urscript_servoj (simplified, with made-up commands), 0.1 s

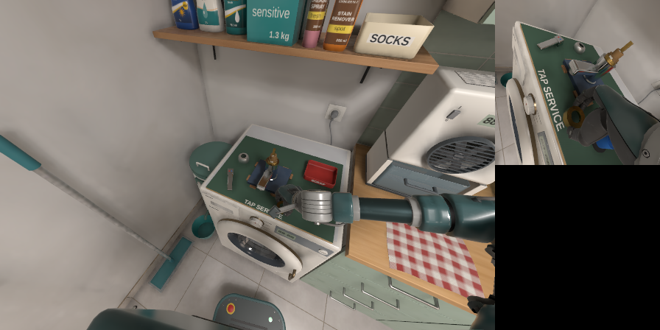R joints 87 47 -117 126 -150 54 -101, 447 -58 36, 0 0 -100, 91 42 0, 39, tips 15 20 124, 24 75 125, 6 75 125, -10 43 56, -22 42 51. Torso joints 743. Base. Head 12 48. Camera 130 12 603, 65 14 -75, 20 -98 0
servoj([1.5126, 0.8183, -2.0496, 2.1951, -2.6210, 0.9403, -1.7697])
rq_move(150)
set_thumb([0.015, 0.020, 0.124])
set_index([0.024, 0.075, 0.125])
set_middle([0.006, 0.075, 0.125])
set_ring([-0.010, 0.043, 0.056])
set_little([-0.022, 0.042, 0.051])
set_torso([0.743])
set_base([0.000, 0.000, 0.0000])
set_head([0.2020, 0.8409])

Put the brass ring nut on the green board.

servoj([1.4804, 0.8125, -2.0539, 2.1782, -2.6568, 0.9326, -1.7589])
rq_move(190)
set_thumb([0.016, 0.045, 0.118])
set_index([0.022, 0.060, 0.122])
set_middle([0.006, 0.063, 0.122])
set_ring([-0.011, 0.042, 0.056])
set_little([-0.021, 0.041, 0.052])
set_base([0.000, 0.000, 0.0002])
